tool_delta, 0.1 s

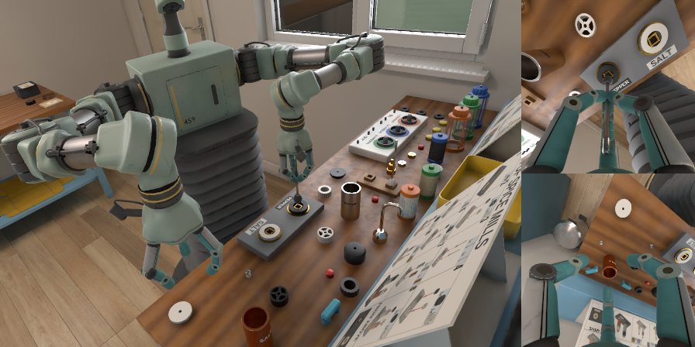R -174 444 396, 0 100 0, 66 0 75, 64, tips 0 -40 146, 34 20 147, -34 20 147. L 34 541 765, 0 100 0, -79 0 -61, 1, tips 0 7 146, 8 -5 146, -8 -5 146. Base. Camera 680, -6 56 82, 99 11 0

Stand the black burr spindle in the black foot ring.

R500500500500500500501t500500500i500500500m500500500 L501501508500500502499t500494497i492506495m508504495 B500500500
